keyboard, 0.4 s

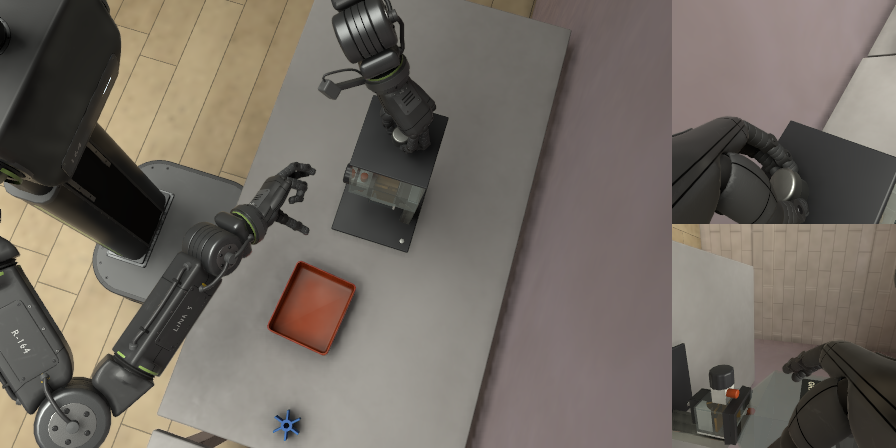R -51 983 296, 77 64 5, 5 -14 99, 81, tips 13 -11 103, 20 89 104, 5 90 105, -9 33 56, -18 32 50. L 100 868 364, 0 100 0, -73 0 68, 21, tips 13 -22 104, 20 -54 105, 6 -56 105, -8 -35 47, -18 -35 43. Base. Camera 1251, 0 97 25, 100 0 0

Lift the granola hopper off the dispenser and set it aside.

L> d1 r21 x15 thumb 0 -3 -1 index 0 2 -1 middle -1 1 0
